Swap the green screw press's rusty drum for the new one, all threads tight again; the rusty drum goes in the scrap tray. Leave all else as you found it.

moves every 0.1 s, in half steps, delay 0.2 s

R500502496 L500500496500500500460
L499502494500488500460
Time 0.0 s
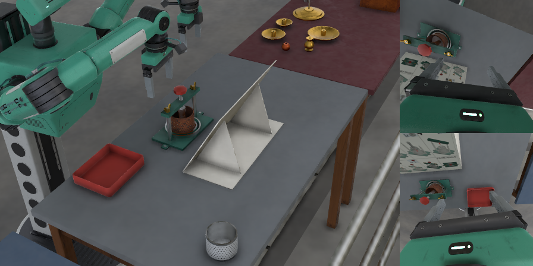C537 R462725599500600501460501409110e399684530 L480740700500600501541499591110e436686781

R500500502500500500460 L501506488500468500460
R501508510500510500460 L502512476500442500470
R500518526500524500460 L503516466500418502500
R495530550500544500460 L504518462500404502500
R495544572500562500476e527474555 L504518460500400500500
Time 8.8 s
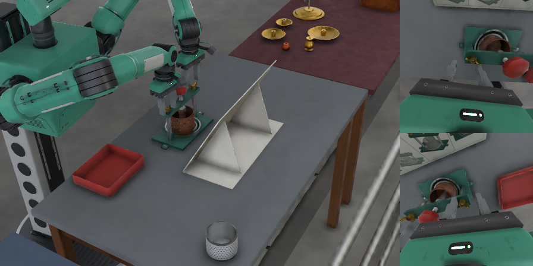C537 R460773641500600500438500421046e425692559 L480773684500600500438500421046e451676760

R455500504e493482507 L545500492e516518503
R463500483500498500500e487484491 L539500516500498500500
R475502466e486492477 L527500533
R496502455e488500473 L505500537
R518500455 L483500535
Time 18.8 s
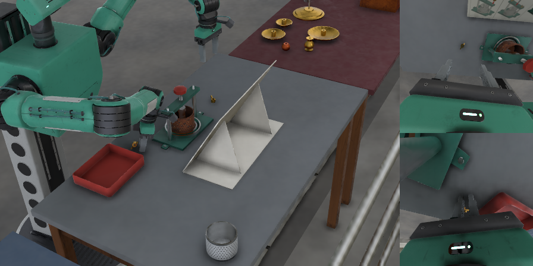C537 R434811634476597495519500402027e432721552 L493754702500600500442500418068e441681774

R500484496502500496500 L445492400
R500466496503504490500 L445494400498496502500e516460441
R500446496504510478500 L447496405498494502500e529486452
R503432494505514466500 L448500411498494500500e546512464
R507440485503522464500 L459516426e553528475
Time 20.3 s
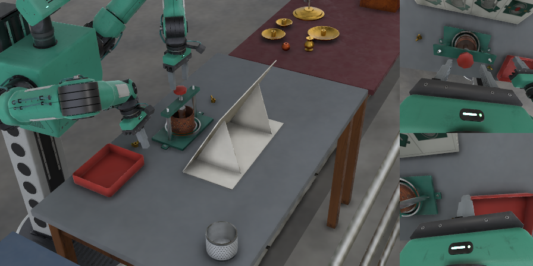C537 R443793611528595485452500412000e415696538 L469760662500600500448500414068e459675748

R522498438484542482500e508484523
R520498438483542484500e510486527
R518498437481540484500
R516500437481540486500
R516502441479540488500
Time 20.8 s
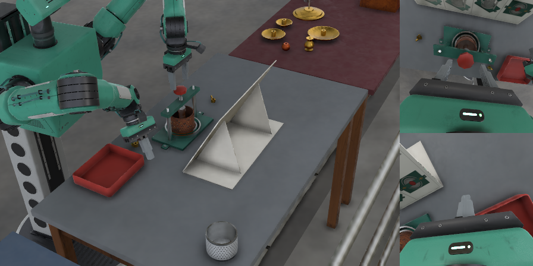C537 R449793594532585459421500438000e416693542 L469760662500600500448500414068e459676748

R517512449477536488500
R518524459475528488500
R519532472475520490500
R518534482475514492500
R513530487480508494500
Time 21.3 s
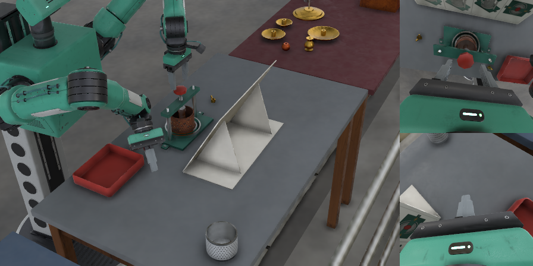C537 R453796581524570433406500467000e424697551 L469760662500600500448500414068e459676748

R509524491484506497500
R507518493490504497500
R505512494494502497500
R502508496496500500500
R502506498498500500500
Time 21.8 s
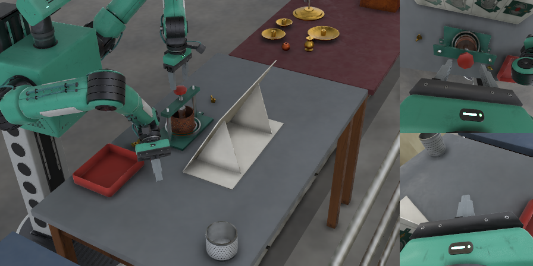C537 R456802578522558421404500474000e430703559 L469760662500600500448500414068e459676748

hold
hold
R500502496
hold
L500504498
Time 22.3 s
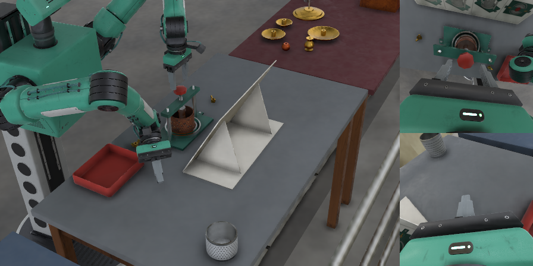C537 R456803578522557421404500474000e430704560 L469760662500600500448500414068e459676748

L500520498
L502536500
L502542500
R500500498500502500540 L500538500
R498492500506504501540 L500526498
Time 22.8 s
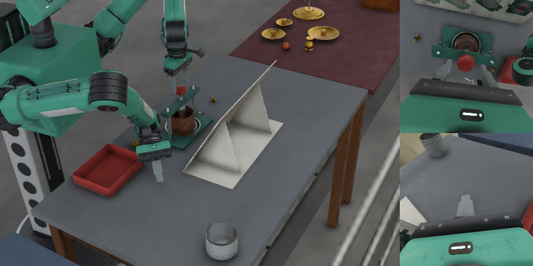C537 R456803578522557421404500474000e430704560 L469766663500600500449500414068e461677747

R498482502514508503540 L500512496500500500460
R496472504522514506540 L500504496500500500460
R495464508530520507540 L500502498500500500460
R495458510532520505540 L500502498500500500490
R495456510532520503521 L502502498500500500490
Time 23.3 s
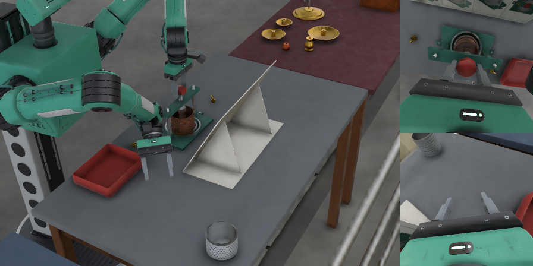C537 R455797580512569429401500484088e425699551 L469770663500600500448500414047e462678746

R497456510532520503500 L502502498500500500490
R497456510532520503500e464482458 L502500498
R497458510532522501500 L502488498e496506518
R497456512532522499500 L500474498e492504521
R497456514532520497500 L500462496
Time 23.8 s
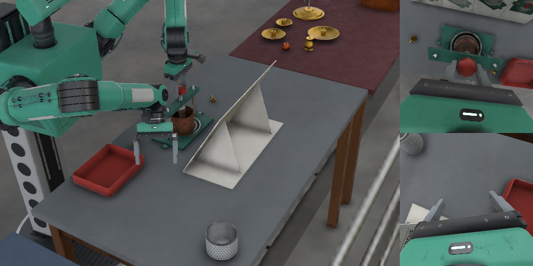C537 R454784583498587452400500504109e413694537 L469769663500600500448500414047e462678746

R499454516532520497500 L500456496
R503456532533520495500 L502436496
R507458553531520495500 L506422503
R513464578525518494500 L519434530
R517472598520516496500e536486550 L535456559e475534576
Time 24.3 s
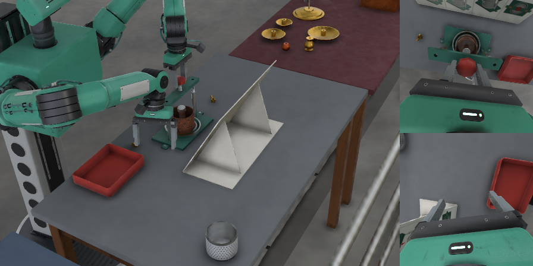C537 R454771592496598481403500523109e405694528 L469755663500600500448500414047e457675750

R520482610514512497500 L547478581
R520488608510510497500 L550494587
R518490606508510497500 L550498589
R516490604508508497500 L548496589e475572578
R518490606508508497500 L550496591
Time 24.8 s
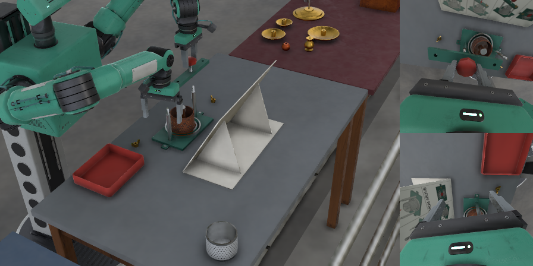C537 R460765621498600494406500534109e417692544 L481750685500600500448500414047e450686770

R522492605508508497500e542496590 L550500589
R527496603506506497500e539498598 L550498585
R531500599e537506602 L547498581
R534516592502500498500e537520600 L540498570
R533536577e534528590 L531496555
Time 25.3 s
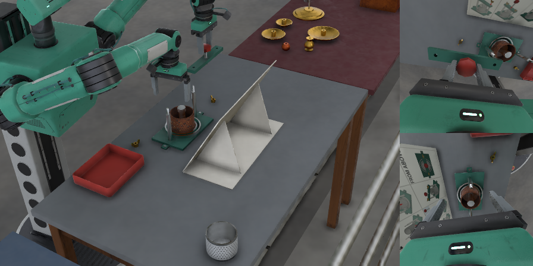C537 R466763650500600499408500540109e427691567 L495750709500600500448500414047e444703785

R522554546 L524494540
R508562517 L519496530
R502556500 L514494517
R500544496 L509494511
R500532496 L505494507
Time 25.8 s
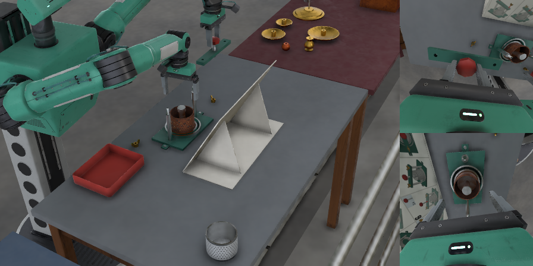C537 R471776663500600499408500540109e434699579 L501750721500600500448500414047e442709789

R500522496 L504496502
R500512496
R500506496
hold
hold
